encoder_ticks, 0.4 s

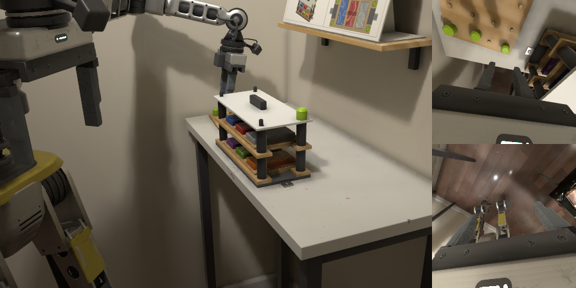R joints 114 56 -93 122 -69 97 -114, 348 -205 295, 0 0 -100, 0 -100 0, 110. L joints 76 101 -92 84 -81 85 -158, 242 596 115, -15 -13 -98, 65 -76 0, 35. Torso joints 452. Base. Camera 701 -590 465, -36 86 -37, 93 37 -5
3349,2688,989,3431,1259,3156,754,110,2915,3197,1001,3001,1125,3017,251,35,452,0,0,2048

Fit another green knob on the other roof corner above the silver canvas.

3349,2688,988,3431,1258,3156,755,110,2862,3153,931,2960,1155,2901,229,35,452,0,0,2048
